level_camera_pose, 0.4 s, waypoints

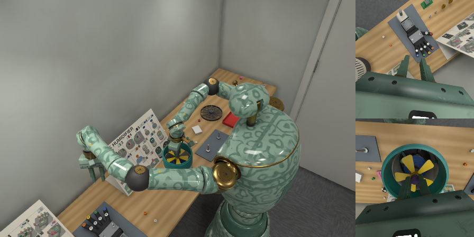R -61 1037 814, -2 100 1, -36 1 -93, 20. L -402 931 607, 2 94 -34, -100 -1 -8, 28. Base. Camera 1251, -4 69 72, 100 6 0
R485759454498600501464501407020 L400733402502594466400499492028 B500500500

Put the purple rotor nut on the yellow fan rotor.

R484760453499600501464500407000 L400733402503594466400500492028 B500501500
